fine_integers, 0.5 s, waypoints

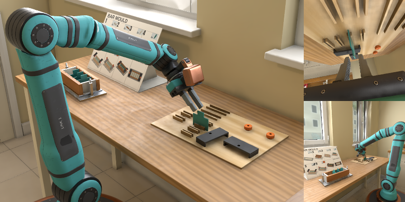R 524 -55 870, 20 -72 -66, 96 27 0, 22. Camera -245 -1209 1561, 41 80 -43, 88 -47 -3
52389,-5466,86964,14456,18946,-6528,2236

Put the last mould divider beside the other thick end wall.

52830,-7410,83692,14456,18949,-6532,2236
